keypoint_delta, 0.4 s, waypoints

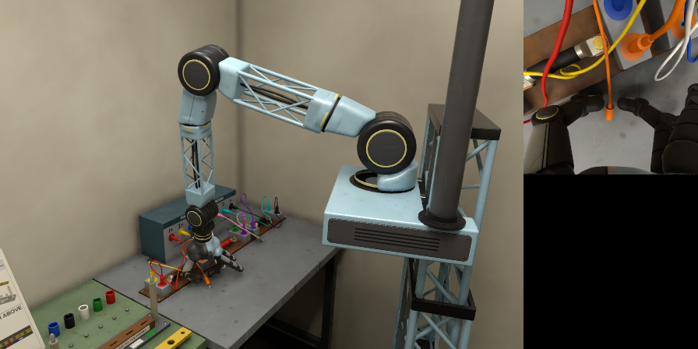R -191 817 1275, -2 98 18, 87 -7 48, 19, tips 0 -22 158, 30 124 157, 0 20 160, -30 125 157. Base. Camera 832, 0 32 95, 100 -1 0

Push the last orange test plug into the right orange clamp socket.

R500500499507498505493500497t500504500i500500500m500495500r500499501 B500500500
